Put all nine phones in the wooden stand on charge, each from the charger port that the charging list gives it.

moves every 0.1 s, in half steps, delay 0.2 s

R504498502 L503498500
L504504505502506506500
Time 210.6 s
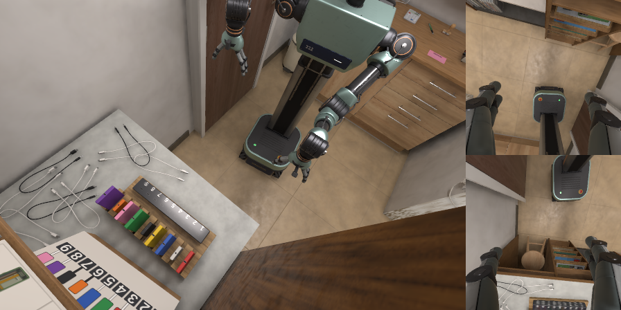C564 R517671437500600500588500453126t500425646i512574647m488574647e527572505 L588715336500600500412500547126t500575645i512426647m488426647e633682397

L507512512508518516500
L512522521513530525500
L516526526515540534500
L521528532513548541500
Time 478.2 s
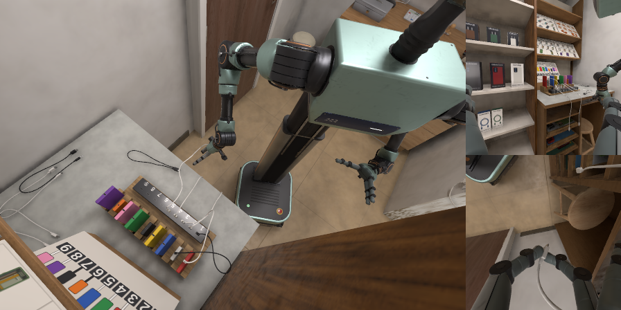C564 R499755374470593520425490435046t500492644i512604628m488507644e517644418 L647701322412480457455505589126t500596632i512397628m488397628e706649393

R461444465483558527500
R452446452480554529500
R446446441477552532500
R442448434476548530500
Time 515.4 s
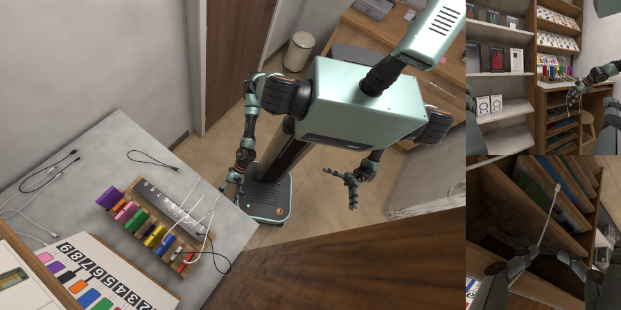C564 R525763315469567432590544502065t500484646i512604628m488529647e550680421 L647729322412480457455505589126t500596632i512397628m488397628e706677393

R528504490500496500500
R521512513500492500500
R516518531500492500500
R512518537500492500500
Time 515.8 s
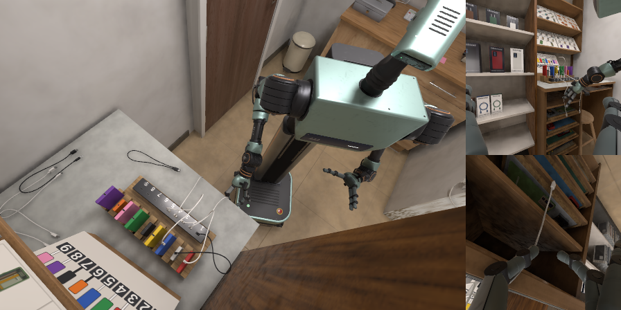C564 R532763311469567432590544503065t500484646i512604628m488529647e560683418 L647729322412480457455505589126t500596632i512397628m488397628e706677393

R509512526500492497500
R503506510
hold
hold
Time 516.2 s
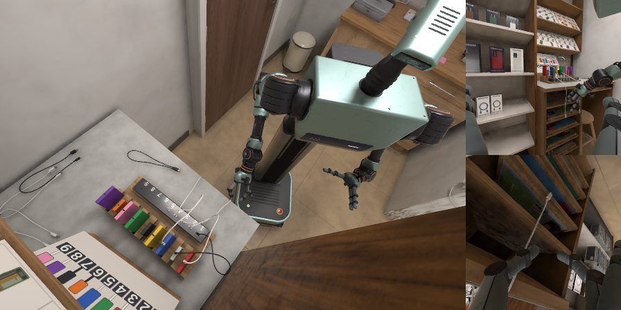C564 R535766317474567430590544508065t500484646i512604628m488529647e560680421 L647729322412480457455505589126t500596632i512397628m488397628e706677393

hold
hold
hold
hold
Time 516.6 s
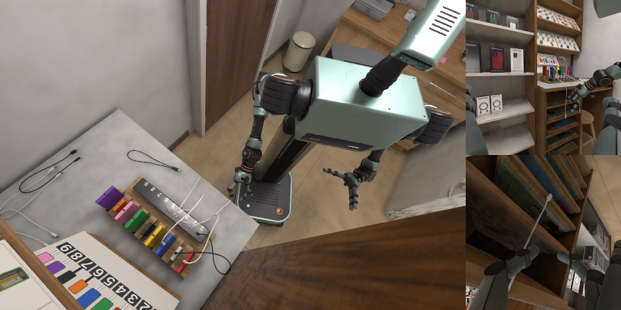C564 R535767318475567430590543509065t500484646i512604628m488529647e559679421 L647729322412480457455505589126t500596632i512397628m488397628e706677393

hold
hold
hold
hold
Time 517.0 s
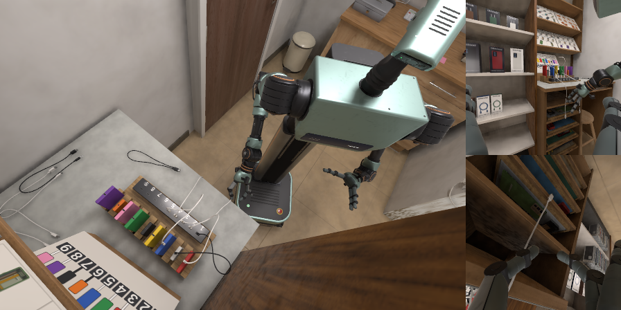C564 R535767318475567430590543509065t500484646i512604628m488529647e559680421 L647729322412480457455505589126t500596632i512397628m488397628e706677393

hold
hold
hold
hold
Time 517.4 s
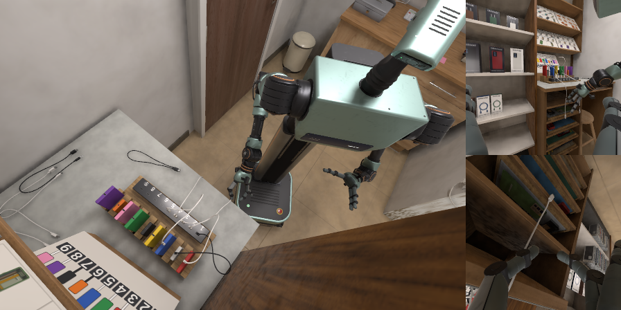C564 R535767318475567430590543509065t500484646i512604628m488529647e559680421 L647729322412480457455505589126t500596632i512397628m488397628e706677393

R501502502500502500500
R503514513502510490500
R506530529503518479500
R510546546504528468500
